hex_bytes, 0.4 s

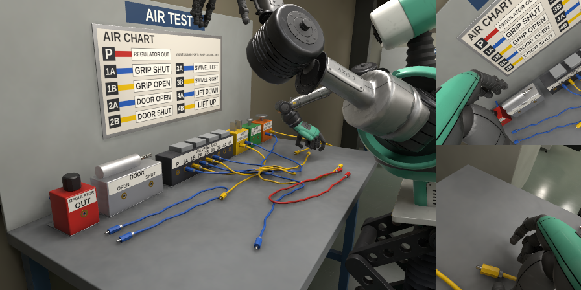R 384 364 1270, 16 93 33, 89 1 -46, 40, tips 15 10 116, 15 86 119, 7 43 74, -10 40 66, -21 39 59. L 14 -83 800, 0 100 0, 83 0 -56, 96, tips 15 12 123, 21 -106 124, 4 -106 125, -13 -107 122, -28 -104 102. Base. Camera 404, 0 27 96, 100 0 0

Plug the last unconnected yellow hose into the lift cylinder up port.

8728219128008008007CF7FD7DA820800800800800800800800800800800800800800800800800800800000800800800800800800800800800800800800800800800800800800
